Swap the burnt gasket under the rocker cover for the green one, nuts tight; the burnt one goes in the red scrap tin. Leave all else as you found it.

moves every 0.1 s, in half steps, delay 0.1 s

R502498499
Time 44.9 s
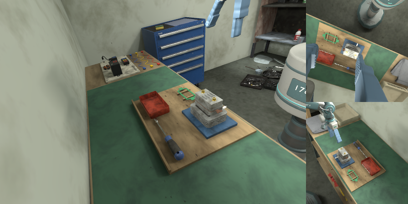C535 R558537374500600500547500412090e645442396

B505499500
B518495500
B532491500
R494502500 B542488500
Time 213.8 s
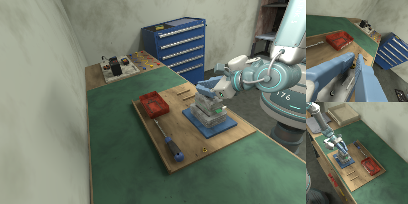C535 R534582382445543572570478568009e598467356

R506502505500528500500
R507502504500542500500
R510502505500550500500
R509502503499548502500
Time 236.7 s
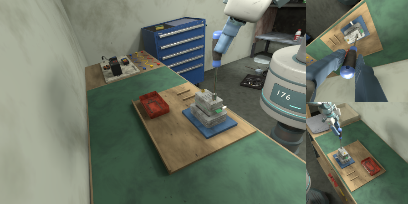C535 R541541359471593522441500420032e634439386

R484500511497616503500
R490498516499618504500
R493498519500618506500
R498498521500618506500
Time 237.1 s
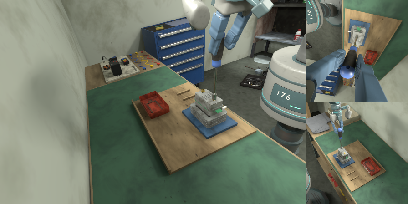C535 R539541361494593536401500483032e622444380

R500500521501618504500
R504500522501618504500
R508500521503618503500
R508498514503586503500
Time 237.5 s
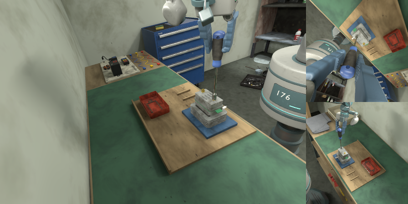C535 R539542365526593524432500574032e607451381

R506498507502538501500
hold
hold
R502498501502500501511
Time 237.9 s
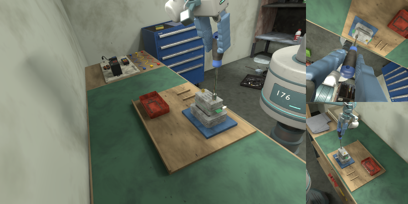C535 R539541366530593520446499584032e606452382

R501500502
R501500502502500499500
hold
hold
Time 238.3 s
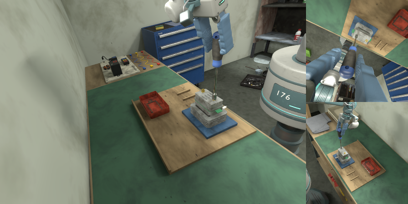C535 R539542366530593520446499584043e605452382

R499496498499468502500
R494496493495422506500
R494496485492392507500
R496498480489382505500
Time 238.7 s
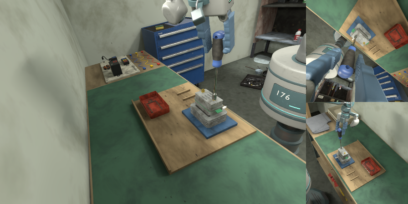C535 R538542364516595528413499550043e611449380

R501498481489380503500
R505496482488382502500
R511496482489382497500
R514498483488382495500
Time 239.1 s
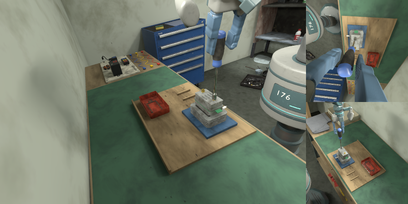C535 R538542360491597523407500464043e623443383

R517498487489384493500
R519498492491386492500
R520498496495386489500
R520498498497386489500
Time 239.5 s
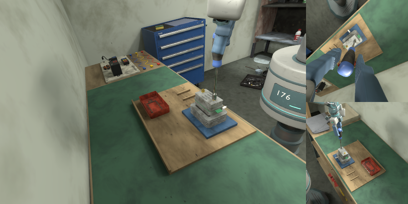C535 R542542358484599505467500406043e632440388

R521498502498386488500
R523498506501384489500
R520498511503382489500
R519498515505380490500
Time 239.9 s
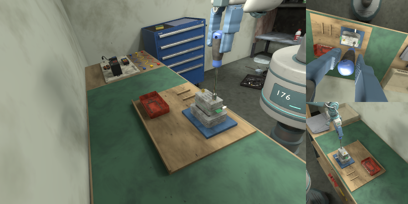C535 R546542359492600496550500414043e633439391

R514498519508380491500
R510498520511382495500
R506498519510382497500
R502498520506382498500
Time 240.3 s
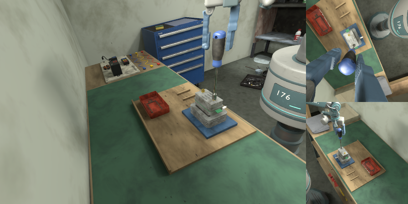C535 R548542363499600499599501484043e631440391

R496498522502382499500
R493498519502382499500
R490498516500380500500
R487498512500380500500
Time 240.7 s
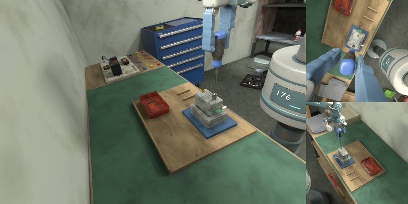C535 R546542367500600500574500567043e629440391

R483498507500382500500
R482498497500382500500
R486498494500404500500
R494498495501450502500
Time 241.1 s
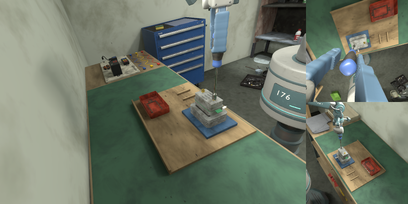C535 R542542367501600500502500600043e626441391

hold
hold
hold
R500498500500500500474
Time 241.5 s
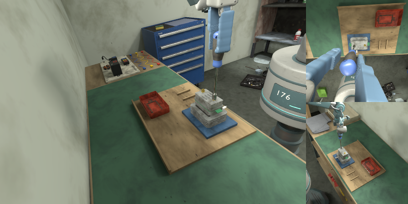C535 R542542367500600500496500600043e626441391

hold
hold
hold
hold
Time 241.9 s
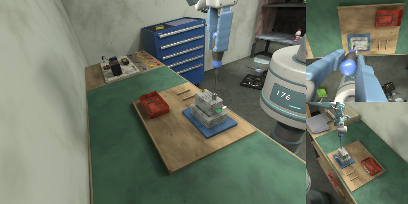C535 R541542367500600500495500600032e626441391

hold
R504496501500512500500
R512496498500554500500
R518496497500596500500
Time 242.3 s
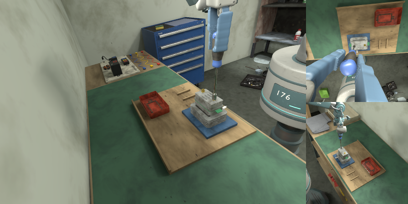C535 R542542367500600500513500599032e626441391

R519496494500616500500
R517496493498620501500
R516498491498620501500
R513498488498620501500
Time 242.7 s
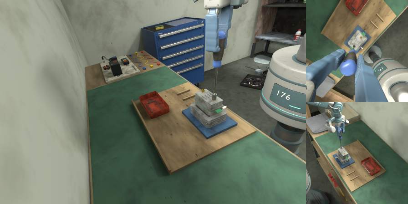C535 R545542366500600501584500554032e629440391

R508496485498620501500
R506496484498620501500
R502498485499620502500
R500498485499618502500
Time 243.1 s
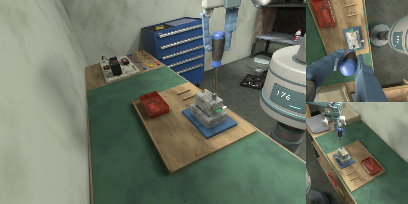C535 R547542362501600501595500468032e629440390

R496496487499618502500
R494496487499620502500
R491496490499620502500
R489498493499620502500
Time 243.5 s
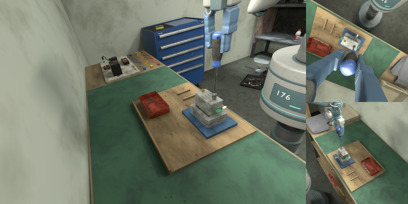C535 R545542360501600501545500410032e627441389

R486498496501620502500
R487498500501620502500
R487498504501620502500
R490496507501620502500
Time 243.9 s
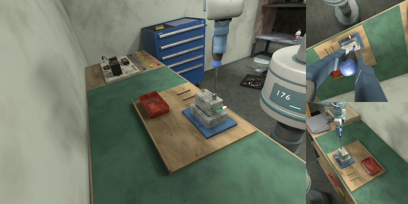C535 R541542359501600500448500415032e624442388

R490496509501620502500
R493498512502618501500
R496498514502618499500
R498498515502620499500
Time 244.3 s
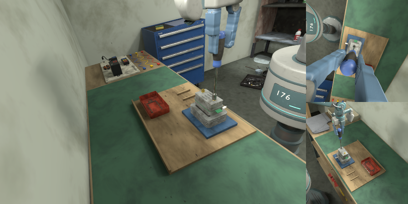C535 R539542361500600500401500486032e623442389

R503498516502620499500
R506498515500620500500
R510498514500620500500
R512498511499608498500
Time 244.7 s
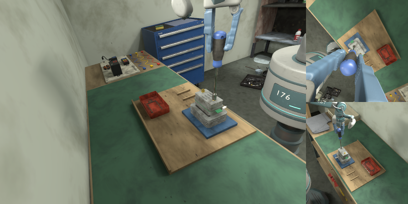C535 R539542365499600500428500569032e624442390

R508496506499566498500
hold
hold
hold
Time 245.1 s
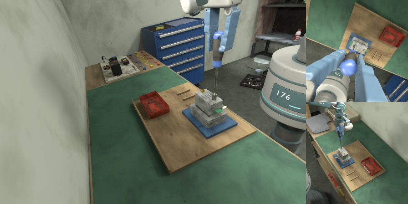C535 R540542366499600500450500587032e625442390

hold
R504498499499500498511
hold
hold
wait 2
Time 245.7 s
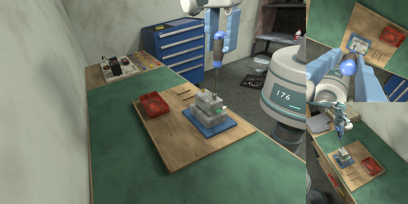C535 R540542365500600500450500587043e624442390

R498496499500470500500
R489496497500422500500
R487498491500390500500
R494500485500380500500
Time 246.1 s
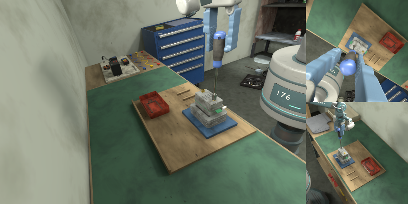C535 R539542365500600500429500571043e623442390

R500498479498380501500
R504496478498380501500
R509498481500380500500
R514498483500380500500
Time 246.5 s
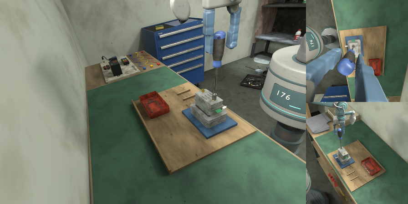C535 R538542361500600500402500478043e622443388

R518498484499380498500
R521496487499380498500
R521498494500380500500
R522498498498380501500
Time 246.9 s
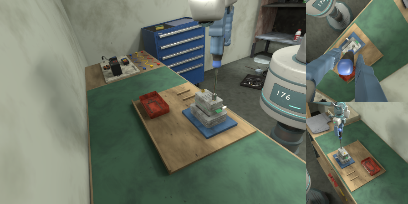C535 R541542358500600501447501415043e624442387

R523498501498382499500
R523496506499382498500
R520498513500380500500
R517498516500380500500
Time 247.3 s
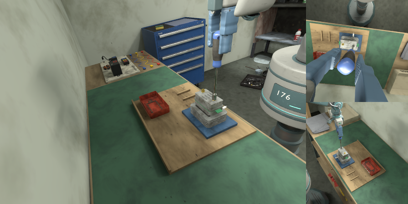C535 R546542358500600500542500409043e628441389

R514498519500380500500
R510498520500380500500
R506498521499380498500
R500498521502380499500
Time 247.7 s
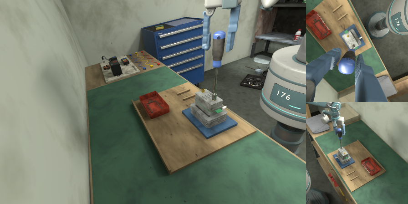C535 R548542362500600500597500477043e630440391

R496498520500380500500
R493496519500380500500
R488496516500380500500
R485498513500380500500
